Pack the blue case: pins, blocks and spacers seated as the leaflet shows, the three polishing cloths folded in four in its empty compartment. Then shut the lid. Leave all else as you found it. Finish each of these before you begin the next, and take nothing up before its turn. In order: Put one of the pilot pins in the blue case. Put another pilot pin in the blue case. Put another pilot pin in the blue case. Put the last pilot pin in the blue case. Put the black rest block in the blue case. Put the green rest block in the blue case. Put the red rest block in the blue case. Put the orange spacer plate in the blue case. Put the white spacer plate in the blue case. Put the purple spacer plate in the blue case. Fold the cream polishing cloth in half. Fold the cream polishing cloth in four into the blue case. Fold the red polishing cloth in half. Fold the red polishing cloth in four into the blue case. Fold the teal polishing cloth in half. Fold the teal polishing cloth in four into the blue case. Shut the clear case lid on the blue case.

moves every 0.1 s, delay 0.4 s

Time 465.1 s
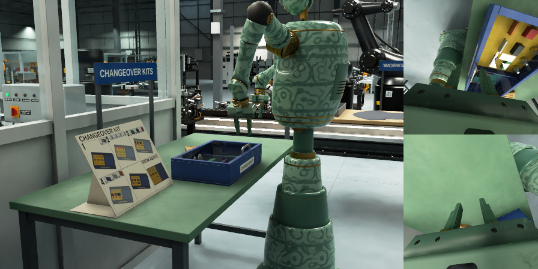C510 R577583847487598489565500424040e640492880 L541578678513595528409500541040e550460635

hold
hold
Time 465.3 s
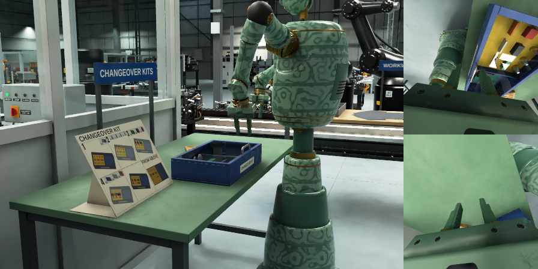C510 R577583847487598489565500424040e640492880 L541578678513595528409500541040e550460635

done
